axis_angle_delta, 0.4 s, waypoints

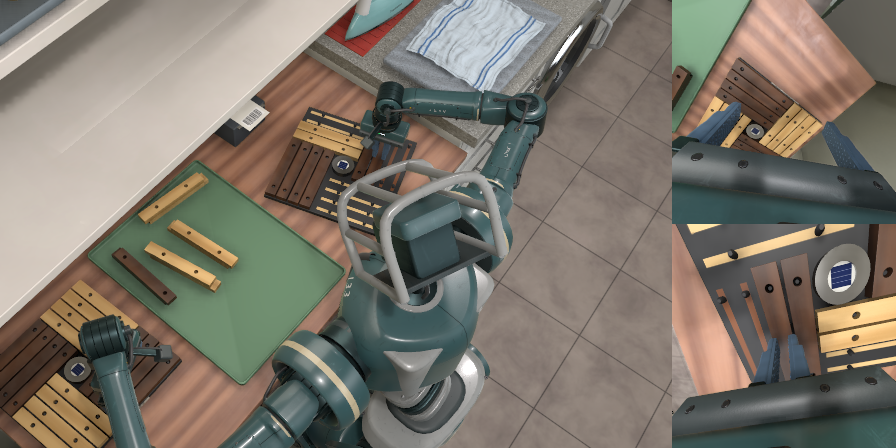R 396 -393 888, 0 0 -100, 92 38 0, 13. L 320 432 1057, 0 0 -100, -53 85 0, 110. Base. Camera -206 563 2399, 31 -41 -86, -73 -68 6

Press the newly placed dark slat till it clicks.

right position: 1.1 4.5 2.7; rotation: 0.01 -0.03 -1.00 9.5; gripper: 4.0
left position: 0.1 -0.1 0.1; rotation: 0.82 0.52 0.21 0.1
base: 0.0 0.0 0.0
